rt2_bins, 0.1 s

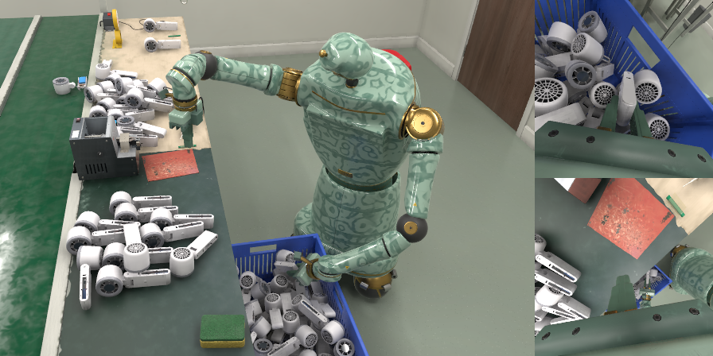R 647 -313 883, 0 0 -100, -98 -18 0, 0. L 475 -24 363, -18 -73 -66, -97 4 23, 19. Camera 1566 538 1685, -68 -42 -60, -55 84 3

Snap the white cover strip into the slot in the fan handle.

0 128 128 128 128 128 128 254 128 128 127 128 128 128 216
